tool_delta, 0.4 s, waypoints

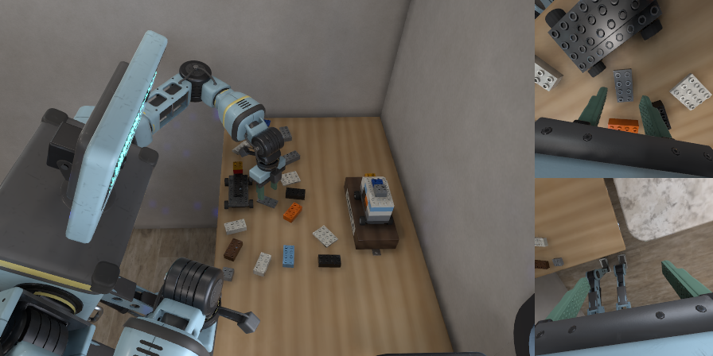R -107 771 295, 0 100 0, -6 0 -100, 110. L 2 1009 859, 0 100 -1, 70 1 72, 50. Base. Camera 1066, 0 74 67, 100 0 0

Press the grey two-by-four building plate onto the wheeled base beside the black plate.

R500500499 L500500495500500551509 B500500500
